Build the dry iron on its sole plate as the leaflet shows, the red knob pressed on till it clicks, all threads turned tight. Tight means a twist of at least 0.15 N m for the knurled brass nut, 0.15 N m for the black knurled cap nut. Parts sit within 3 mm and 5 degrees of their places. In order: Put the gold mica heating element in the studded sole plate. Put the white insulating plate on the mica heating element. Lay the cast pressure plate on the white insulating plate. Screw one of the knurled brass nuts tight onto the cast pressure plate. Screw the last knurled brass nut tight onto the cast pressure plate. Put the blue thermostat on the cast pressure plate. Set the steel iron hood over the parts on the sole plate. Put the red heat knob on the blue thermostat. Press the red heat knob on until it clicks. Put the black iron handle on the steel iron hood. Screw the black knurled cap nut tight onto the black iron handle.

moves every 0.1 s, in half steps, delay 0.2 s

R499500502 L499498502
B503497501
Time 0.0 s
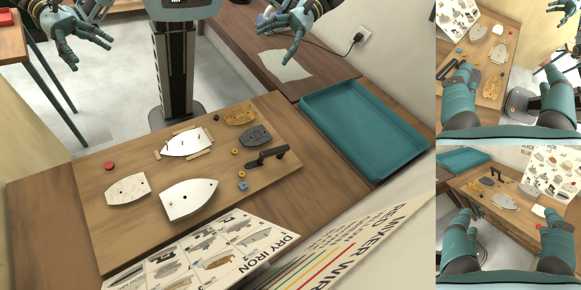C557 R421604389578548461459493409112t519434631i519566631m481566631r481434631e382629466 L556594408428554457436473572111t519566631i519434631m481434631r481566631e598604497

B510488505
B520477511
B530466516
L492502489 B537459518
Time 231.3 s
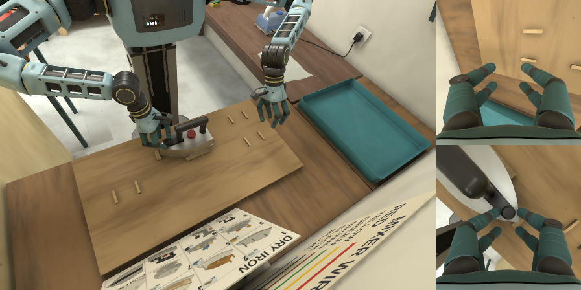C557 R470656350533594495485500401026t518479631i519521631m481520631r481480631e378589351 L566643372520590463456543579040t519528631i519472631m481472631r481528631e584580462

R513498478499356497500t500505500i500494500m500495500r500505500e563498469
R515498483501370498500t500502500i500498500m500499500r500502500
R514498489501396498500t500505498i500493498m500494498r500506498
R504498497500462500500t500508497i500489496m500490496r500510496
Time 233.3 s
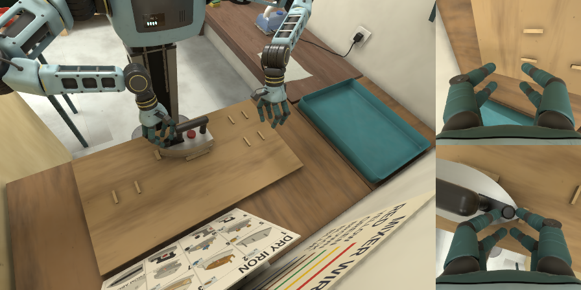C557 R472656352526594477433500425022t517481630i519519631m481510628r481490627e384591349 L567643372520591463456542579040t519528631i519472631m481472631r481528631e584579462

Rm500506502r500494502
R498498499503486504500t501499501m500508503r500493503
R495498493505460507500r500493503
R493496487509428513500m500505502
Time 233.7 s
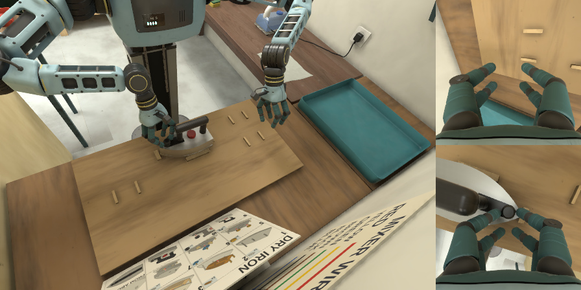C557 R472656352525594477434500425023t517480630i519520631m481515629r481485629e384591349 L567643372520590463456543579040t519528631i519472631m481472631r481528631e584579462

R492496480508400520500i500501500
R496494478508382524500r500498500
R500494478504372527500
R504492478498370526500m500501500
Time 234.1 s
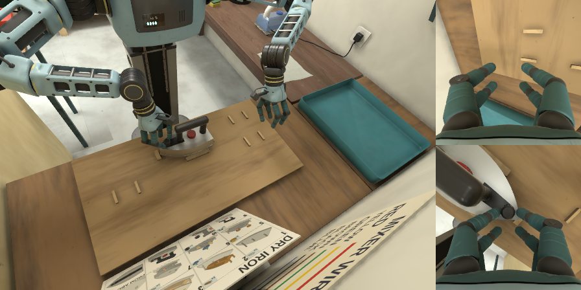C557 R470655350522597494479499402025t518479631i519521631m481520631r481480631e383588348 L566643372520590463456543579040t519528631i519472631m481472631r481528631e584579462

R508492479494368526500
R511494483488368523500
R515494487487368518500e559482480
R516496490487378512500
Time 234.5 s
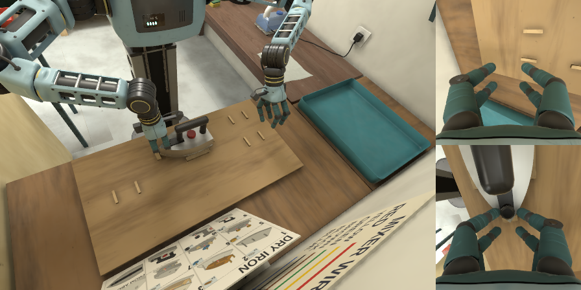C557 R471654346507600504552500415025t518479631i519521631m481521631r481479631e392586345 L567643372520591463456543579040t519528631i519472631m481472631r481528631e584579462

R513498493491392504500
R509498496496422503500t500505500i500496500m500495500r500504500
R505498498498454499500
Rt500505500m500495500r500504500
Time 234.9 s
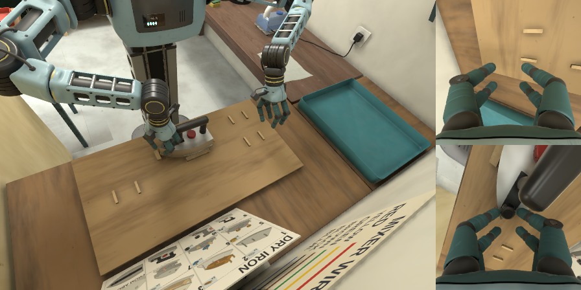C557 R473654345500600501591500458025t518480631i519521631m481521631r481479631e398584343 L567643372520590463456543579040t519528631i519472631m481472631r481528631e584579462

Rt501500500i500496500m500495500r500504500
R497500501i500496500m500495500r500504500
Rt500500499i500501500m500495500r500504500
Rm500495500r500504500
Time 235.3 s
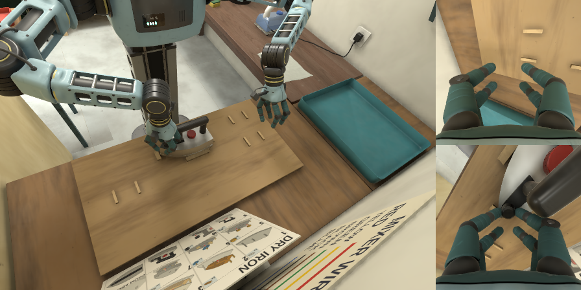C557 R474654344500600500596500471019t519482632i519518631m481515631r481484631e399584343 L567643372520590463456543579040t519528631i519472631m481472631r481528631e584579462

Rm500495500r500504500
Rm500495500r500504500
Rt500499500m500495500r500504500
Rm500496500r500504500
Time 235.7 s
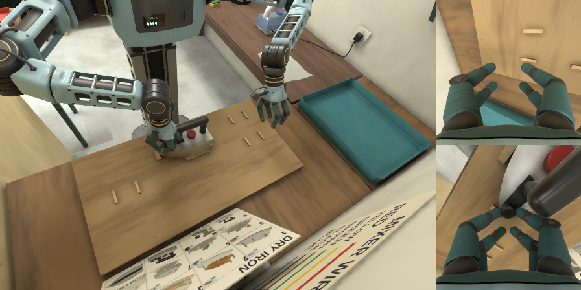C557 R474654344500600500596500471020t519482631i519519631m481509631r481489631e399584343 L567643372520590463456543579040t519528631i519472631m481472631r481528631e584579462

Rm500497500r500504500
Ri500499500m500498499r500501500
Rt500508498i500488496m500488494r500511495
Rt500504500i500496500m500498499r500504499
Rt500499500i500499500r500503499
R499498502t500506498i500489497m500489495r500512495
Rt500513494i500478490m500478487r500522488
Rt500518492i500472486m500472482r500527483
hold
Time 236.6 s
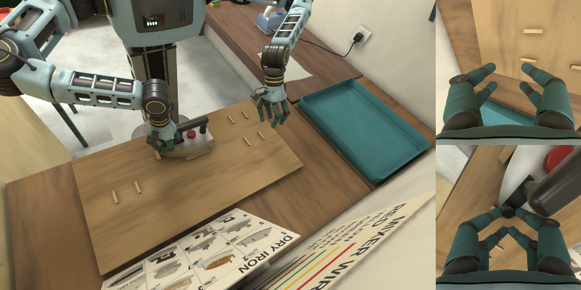C557 R474654344500600500596500471015t519484630i519516631m481504631r481494631e399584343 L567643372520591463456543579040t519528631i519472631m481472631r481528631e584579462

R496500503500516500500i500473486r500527483
R493500505500542500500
R487502507500574500500
R486502511500598500500
R484502514502614501500
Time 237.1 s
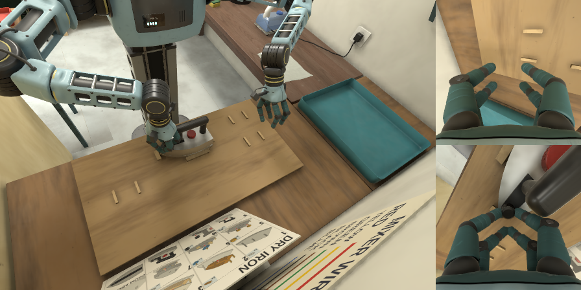C557 R474654344500600500593500463015t518484630i519516631m481504631r481494631e398584343 L567643372520590463456543579040t519528631i519472631m481472631r481528631e584579462

R487500518501622503500
R489500517501618503500
R491500518499606502500
R494502513500582500500
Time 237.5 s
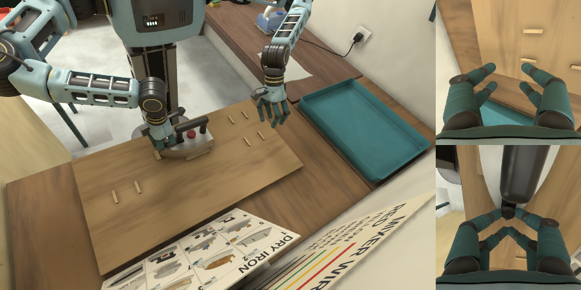C557 R471654347500600500548500412015t517484630i519516631m481504631r481494631e396586344 L567643372520590463456543579040t519528631i519472631m481472631r481528631e584579462

R496502509
R502500505500522500500
hold
R505500503500502500500
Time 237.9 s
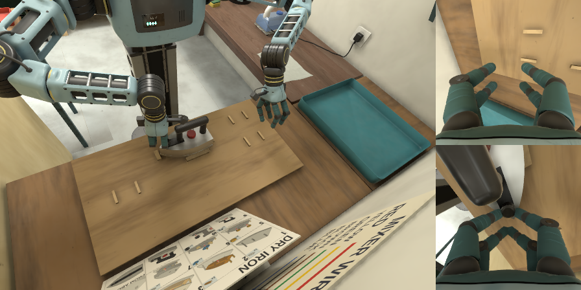C557 R470654348500600500508500400014t517485629i519515630m481504631r481494631e395587344 L566643372520590463456543579040t519528631i519472631m481472631r481528631e584579462

hold
R504500502500502500500e505496498
R505500503500514500500i499473486e504492497
R504500504500524500500i499474486
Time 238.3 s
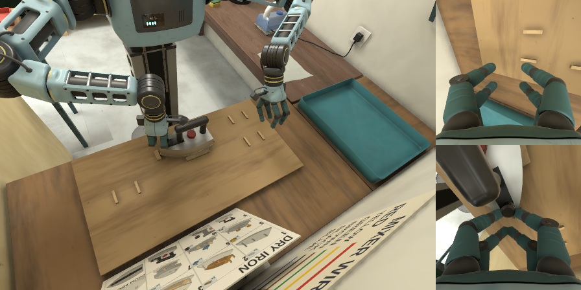C557 R470654349500600500505500400014t517485629i519515630m481504631r481494631e395587344 L566643372520590463456543579040t519528631i519472631m481472631r481528631e584579462

R504500504500524500500i498474486
Ri498474486
Ri498474486
Ri498474486
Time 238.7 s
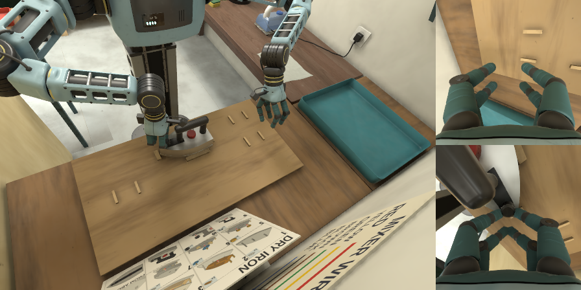C557 R470654349499600501494501400013t517485629i519515630m481504631r481494631e395586344 L566643372520590463456543579040t519528631i519472631m481472631r481528631e584579462

Ri498474486
Ri498474486
Rt501508497i499486494m500485492r500514492
R506498501t499500500i500501500m500499500r500499500
Rt500498500i500502500m500502500r500498500
Rt501496500i500504500m500504500r500496500
Rt501493501i500506500m500512500r500489500
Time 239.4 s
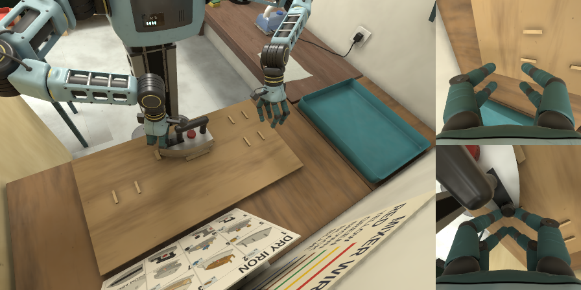C557 R470654349499600501493501400016t516484630i519516630m481505631r481492631e395586344 L566643372520590463456543579040t519528631i519472631m481472631r481528631e584579462

Rt501492501i500507500m500514500r500488500
Rt501495501i500503501m500512500
Rt501501501i500499501
Rt501504500
